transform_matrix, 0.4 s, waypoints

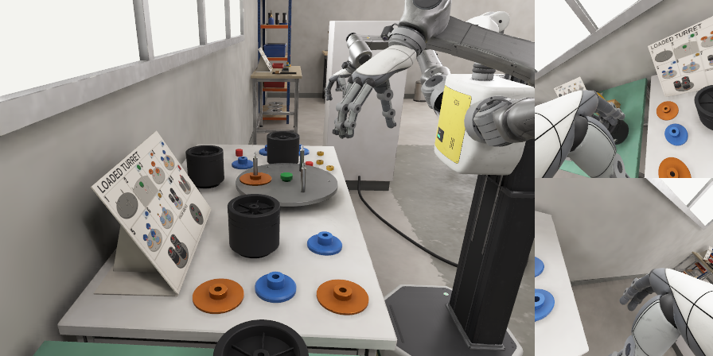R 440 -502 239, 0 0 -100, 63 -78 0, 72, tips 11 7 134, 26 95 135, 7 94 135, -11 43 71. L 504 552 384, 0 0 -100, -84 -55 0, 104, tips 9 10 133, 25 -112 135, 7 -113 135, -11 -113 131. Base. Camera 648 1281 568, 6 -92 -38, -100 -6 0
right matrix: 0.779 0.627 0.002 0.440 0.627 -0.779 0.000 -0.502 0.002 0.002 -1.000 0.239; gripper: 0.072; thumb: 0.011 0.007 0.134; index: 0.026 0.095 0.135; middle: 0.007 0.094 0.135; ring: -0.011 0.043 0.071
left matrix: 0.545 -0.838 0.000 0.504 -0.838 -0.545 -0.002 0.552 0.002 0.001 -1.000 0.384; gripper: 0.104; thumb: 0.009 0.010 0.133; index: 0.025 -0.112 0.135; middle: 0.007 -0.113 0.135; ring: -0.011 -0.113 0.131
base: 0.000 0.000 0.000

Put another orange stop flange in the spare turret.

right matrix: 0.779 0.627 0.000 0.445 0.627 -0.779 0.000 -0.507 0.000 0.000 -1.000 0.235; ring: -0.011 0.044 0.072
left matrix: 0.546 -0.838 -0.004 0.509 -0.838 -0.546 0.002 0.547 -0.004 0.002 -1.000 0.385
base: -0.003 0.002 -0.005
